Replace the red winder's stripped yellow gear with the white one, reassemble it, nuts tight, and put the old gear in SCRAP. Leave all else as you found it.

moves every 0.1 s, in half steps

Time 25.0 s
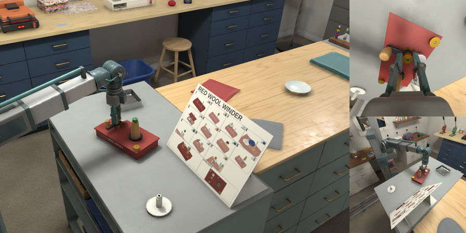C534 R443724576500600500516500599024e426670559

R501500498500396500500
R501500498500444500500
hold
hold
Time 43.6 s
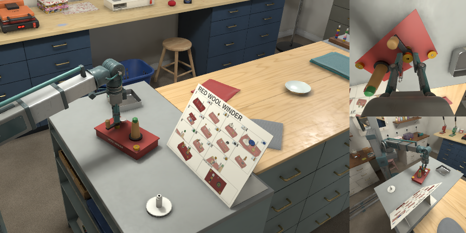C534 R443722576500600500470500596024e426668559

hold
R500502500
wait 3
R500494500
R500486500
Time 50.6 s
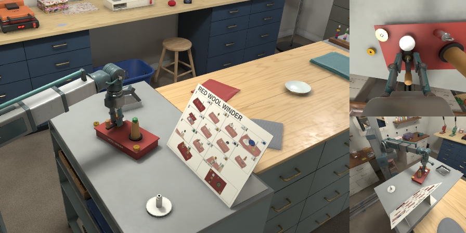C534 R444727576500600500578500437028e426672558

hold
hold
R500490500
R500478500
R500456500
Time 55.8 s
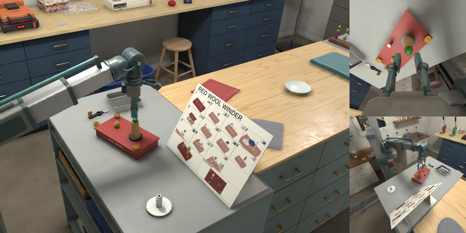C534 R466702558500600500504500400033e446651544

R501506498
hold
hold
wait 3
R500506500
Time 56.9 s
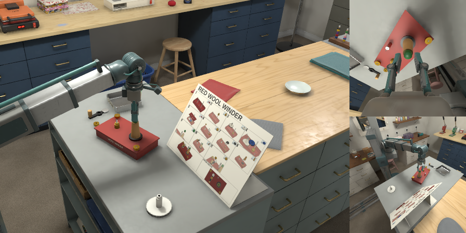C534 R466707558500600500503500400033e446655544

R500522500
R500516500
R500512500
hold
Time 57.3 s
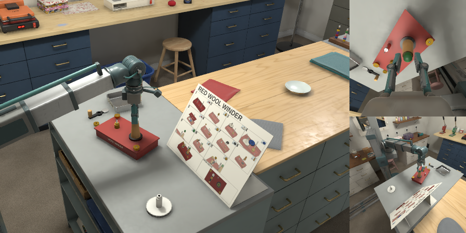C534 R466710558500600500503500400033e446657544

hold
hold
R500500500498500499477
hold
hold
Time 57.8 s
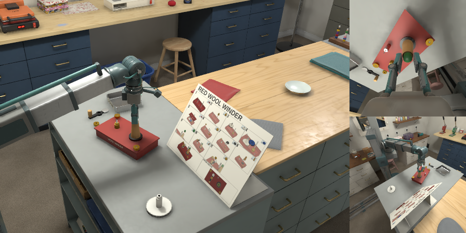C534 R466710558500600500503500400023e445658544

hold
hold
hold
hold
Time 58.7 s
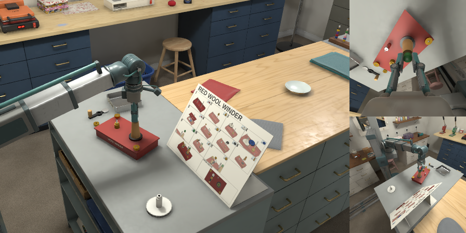C534 R466707558500600500503500400021e445656544

R514472525500504500500
R527488552500508500500
R538514580500514500500
R548538597500516500500
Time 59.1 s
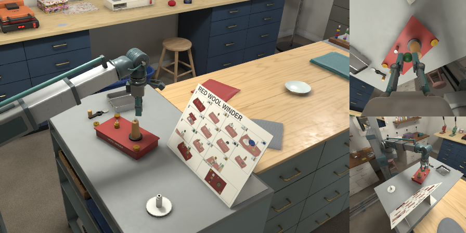C534 R470706567500600500498500400021e449653550

R553558608502518501500
R553572611502520501500
R553584608503520500500
R548592604501518498500
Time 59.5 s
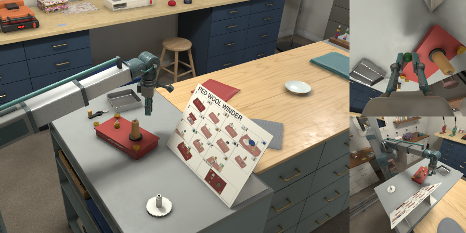C534 R479718585500600500487500401021e459663567

R544598592501516498500
R538600577500512500500
R527594554500510500500
R517582535
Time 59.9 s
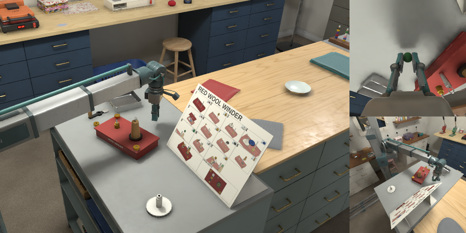C534 R485735597500600500479499402021e466677581

R508562516
R502544507
R499528502
R500516500500500500512
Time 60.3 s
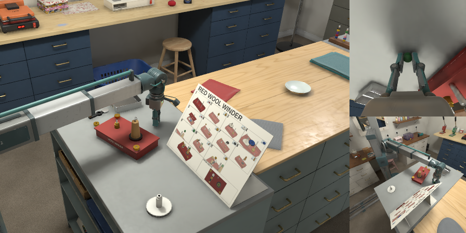C534 R485742599500600500479500402021e467685583

R500508500
hold
R500502500
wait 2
R500492500
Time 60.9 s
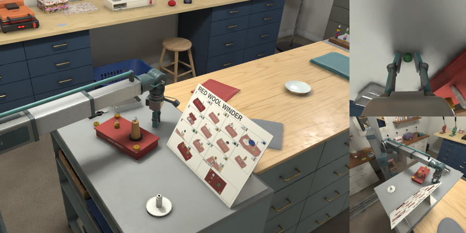C534 R486743599500600500479500402033e467686583

R500480500500500500517
R498458496
R496438492500502500500
R490418480500506500500
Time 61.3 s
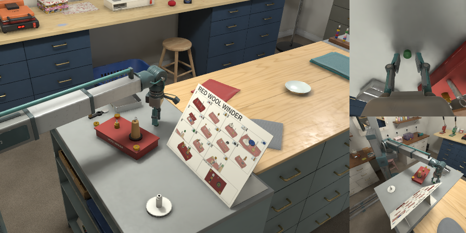C534 R485737598500600500479500402043e466681582

R485404467500512500500
R474400447500518500500
R467398429500522500500
R458406415500526500500
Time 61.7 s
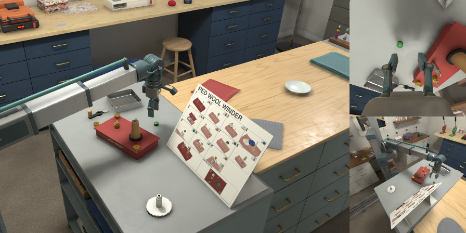C534 R482721591500600500470500405050e463667575

R452416406500530500500
R449428396500532500500
R447440392500534500500
R449456393500534500500
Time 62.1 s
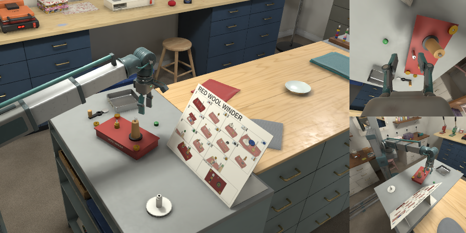C534 R474708574500600500453500412050e454655559

R452470403500530500500
R464486424499524502500
R474498447499518502500
R485508469
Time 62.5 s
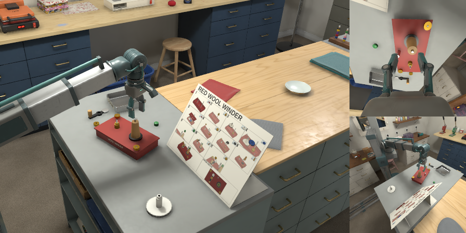C534 R467704560500600501440500420050e447653546

R493512482
R496508492500502500500
hold
hold
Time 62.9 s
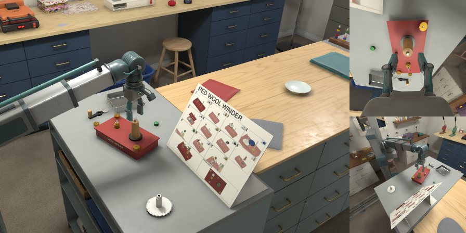C534 R466706558500600500438500421050e446654544

hold
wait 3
R500510500
R500520500
R500538500
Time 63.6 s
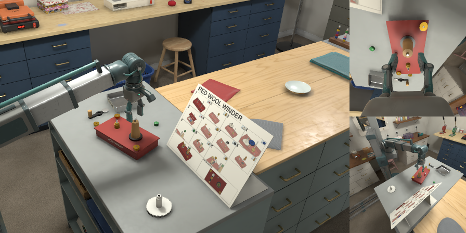C534 R466708558500600500438500421050e446655544

R500552500
R500562500
R500564500
R500550500
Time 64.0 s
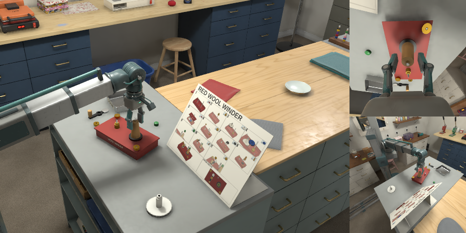C534 R466717558500600500438500421050e445663543

R500536500
R500522500
R500514500
hold
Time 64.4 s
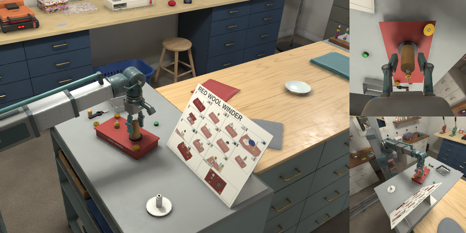C534 R466721558500600500438500421050e445667543

hold
R500500500500500500472
hold
hold
hold
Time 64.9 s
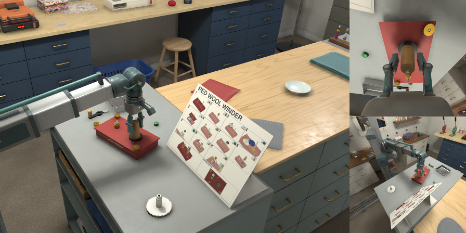C534 R466722558500600500438500421041e445668543

hold
hold
hold
hold
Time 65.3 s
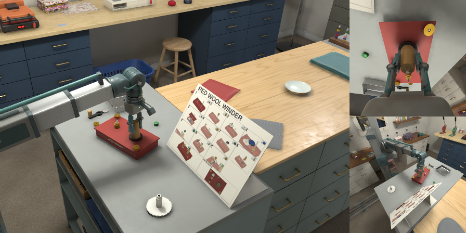C534 R466722558500600500438500421033e445668543

hold
hold
R500494500
R500486500
R500472500
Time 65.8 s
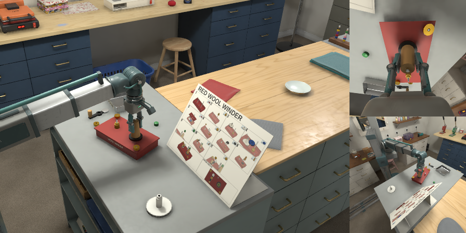C534 R466720558500600500438500421033e445667543

R500456500
R500432500
R500410500
R500408500
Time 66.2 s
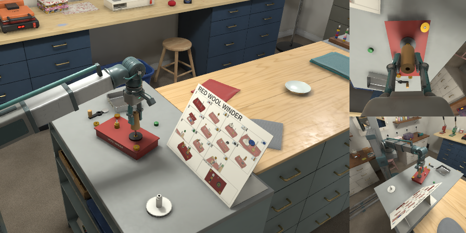C534 R466709558500600500438500421033e445658543

R500418500
R500440500
R500458500
R500476500
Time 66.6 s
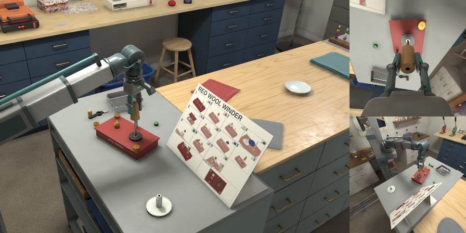C534 R466698558500600500438500421033e446648544

hold
hold
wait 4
R501494506
R501490516500502500500
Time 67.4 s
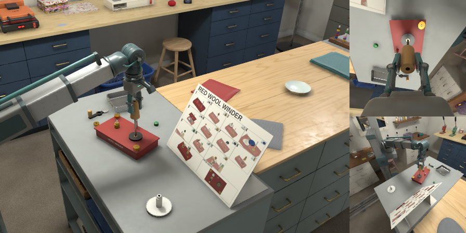C534 R466697558500600500438500421033e446647544

R502492538500504500500
R502502561500508500500
R504522590500510500500
R504540610500514500500
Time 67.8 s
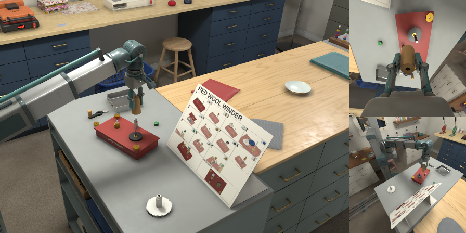C534 R466699569500600500435500424033e447647552

R504558620500514500500
R505570622500514500500
R505584615500514500500
R504594607500512500500
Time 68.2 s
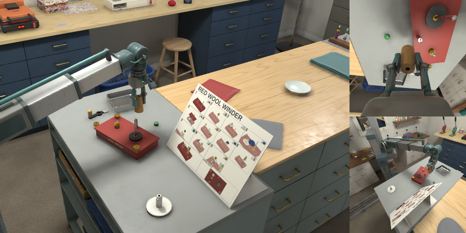C534 R467711589500600499429499430033e449656571

R502602588500510500500
R502606568503508500500
R501598543503506500500
R500584524
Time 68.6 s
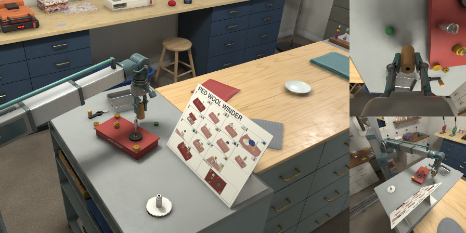C534 R467728600500600500425500433033e450671582

R500562510
R499544504
R500526500
R500516500500500500517
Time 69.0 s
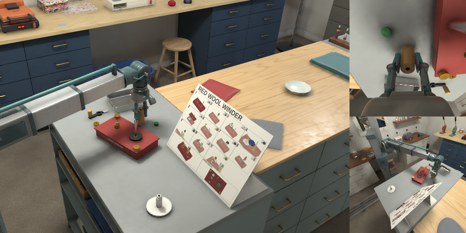C534 R467735601500600500425500434033e450679583

hold
hold
hold
hold
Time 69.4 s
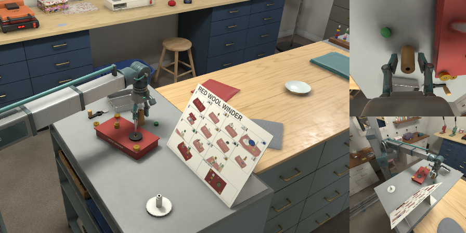C534 R467736601500600500425500434051e450680583

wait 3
R500488500500500500520
R500470497
R500442490500504500500
R500420480500508500500
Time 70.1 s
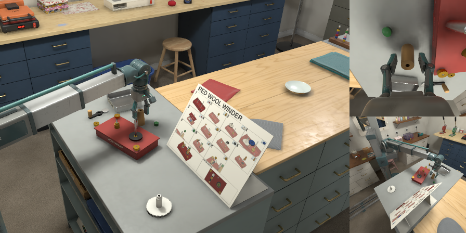C534 R467732601500600500425500434058e450676583

R499408454500516500500
R497410429500524500500
R495432398500534500500
R494462379500540500500
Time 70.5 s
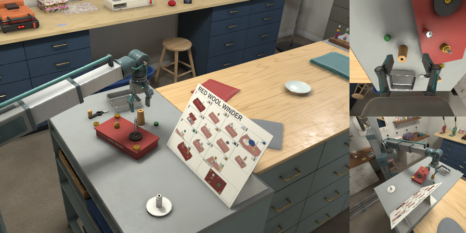C534 R467717590500600500417500444070e449664573

R494498369500544500500
R495522370499546502500
R496538380497542500500
R495546398497536500500
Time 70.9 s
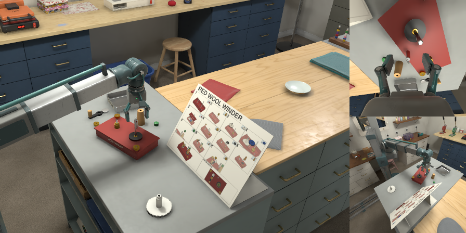C534 R466719569500600500406500467070e447665553

R497546426498526499500
R498540452500516500500
R499528474500510500500
R499520487
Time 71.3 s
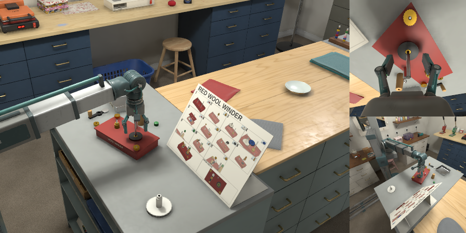C534 R466726558500600500402500478070e445671544

hold
R500506497
hold
hold
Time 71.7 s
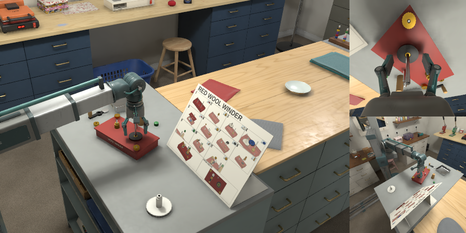C534 R466727558500600500402500480071e445672543

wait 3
R500508500
R500514500
R500520500
R500518500
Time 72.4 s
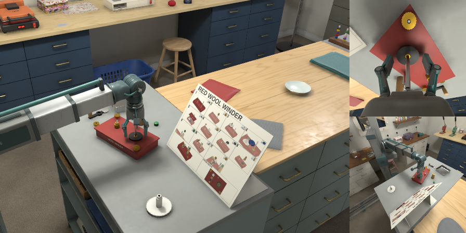C534 R466730558500600500402500479070e445674543

R500514500
R500510500
hold
R500504500
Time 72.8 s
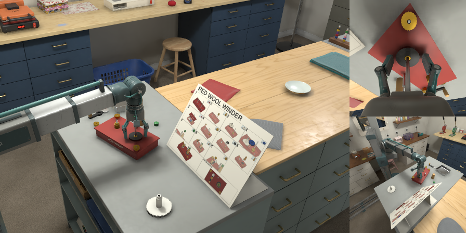C534 R466731558500600500402500479071e445676543

R500502500500500500476
hold
hold
hold
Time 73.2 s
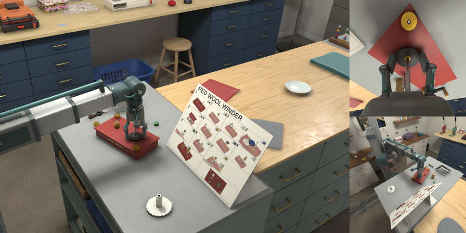C534 R466731558500600500402500479057e445676543

hold
hold
hold
hold
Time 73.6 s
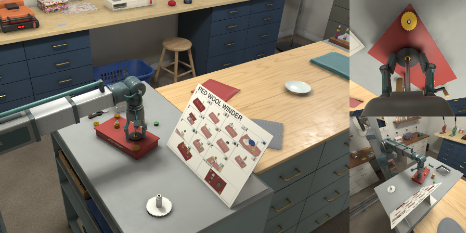C534 R466731558500600500402500479056e445676543

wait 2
R500490500
R500480500
R500460500
R500442500
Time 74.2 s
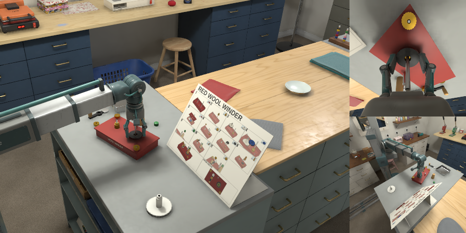C534 R466729558500600500402500479056e445674543

R500418500
R500402500
R500396500
R502404504
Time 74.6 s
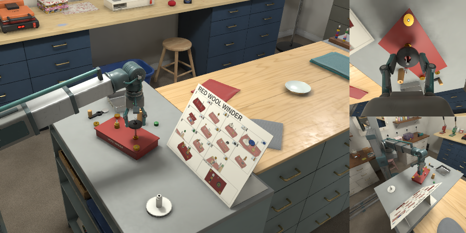C534 R466713558500600500402500479056e445661544

R507426525500502500500
R512446551500504500500
R520472581500506500500
R528492604500508500500
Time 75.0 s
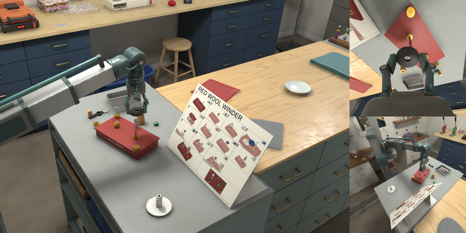C534 R467703564500600500402500481056e448651550

R530512621500508500500
R533526631500510500500
R532538632500510500500
R533546631500510500500
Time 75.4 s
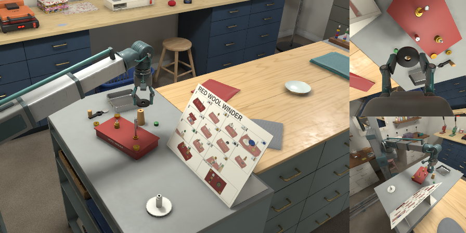C534 R473706585500600499401500487056e454654570

R531558627500510500500
R530568621501510498500
R526582613503508500500
R525592602503508500500
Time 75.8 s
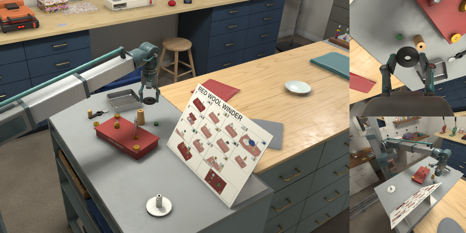C534 R478717606500600499400500492056e460663589

R520600584
R517602565500504500500
R512596541500504500500
R507584525
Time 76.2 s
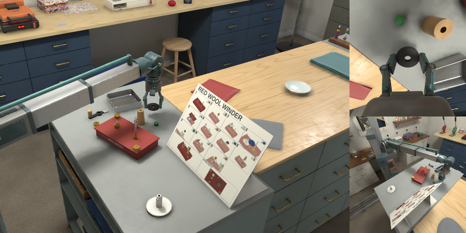C534 R481734618500600499400500495056e464678601

R502562511
R499544504
R500526500
R500516500500500500514
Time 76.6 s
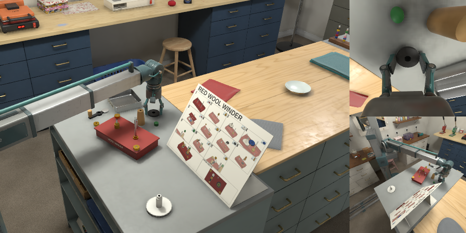C534 R481743620500600500400500496056e464686602

hold
R500504500
hold
hold
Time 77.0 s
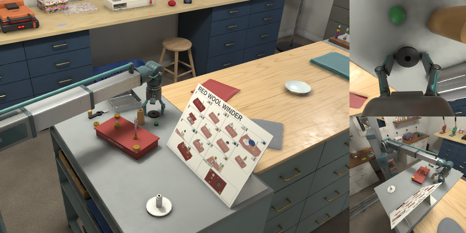C534 R481744620500600500400500496070e464687602

hold
R500492500
R500484500
R500472500
R500462497500500500465
